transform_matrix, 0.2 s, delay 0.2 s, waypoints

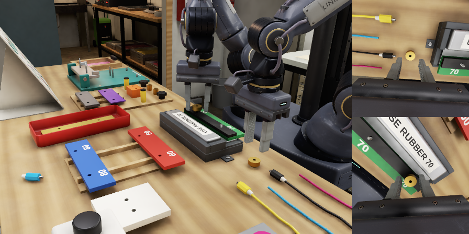R 341 -72 925, 0 0 -100, 81 -58 0, 38. L 334 158 922, 0 0 -100, 2 -100 0, 37. Base. Camera 786 613 1243, -44 -80 -40, -88 48 1
right matrix: 0.581 0.814 -0.002 0.341 0.814 -0.581 -0.004 -0.072 -0.004 0.000 -1.000 0.925; gripper: 0.038
left matrix: 1.000 0.022 -0.002 0.334 0.022 -1.000 -0.001 0.158 -0.002 0.001 -1.000 0.922; gripper: 0.037
base: 0.000 0.000 0.000

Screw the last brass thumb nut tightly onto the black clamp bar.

right matrix: 0.583 0.812 -0.003 0.341 0.812 -0.583 -0.003 -0.072 -0.005 -0.001 -1.000 0.925; gripper: 0.000
left matrix: 1.000 0.020 -0.004 0.334 0.020 -1.000 0.001 0.159 -0.004 -0.001 -1.000 0.922
